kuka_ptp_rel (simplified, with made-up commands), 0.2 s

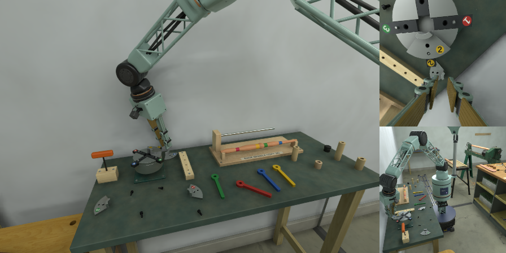R joints 39 50 75 -19 62 -62, 672 -648 933, -25 -16 -95, 54 -84 0, 24. Torso joints 75. Base. Camera 699 93 1325, -17 -90 -40, -98 21 -4

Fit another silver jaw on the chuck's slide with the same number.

PTP_REL {A1 -0.03, A2 0.60, A3 -0.24, A4 -0.15, A5 -0.06, A6 -0.13}
GRIP(24.1)
